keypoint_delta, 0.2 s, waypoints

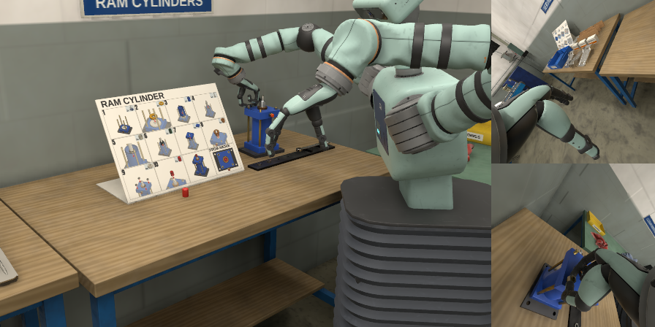R 18 417 1788, -1 100 0, 93 0 36, 3, tips 14 27 90, 16 49 91, 6 37 56. L 93 267 854, 0 100 0, 96 0 26, 81, tips 13 10 103, 18 -89 104, 3 -90 105. Base. Camera 576, 0 33 94, 100 -1 0

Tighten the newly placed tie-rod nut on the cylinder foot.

R500501499495499503505499499t501499500i500500501m500500501 L500500500500500500500500500 B500500500
